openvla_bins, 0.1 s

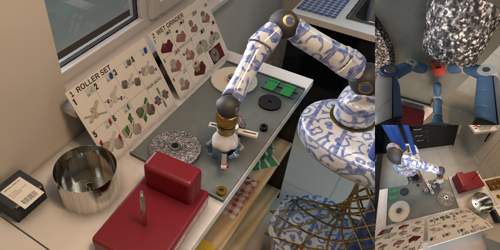R 126 130 1456, 0 74 67, 82 38 -43, 43, tips 0 -30 133, 26 15 133, -26 15 133. Base. Camera 1961, 1 -74 -67

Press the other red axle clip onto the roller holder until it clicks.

128 130 130 128 128 128 79 128 128 128 128 128 128 128 128 128 128 128 128
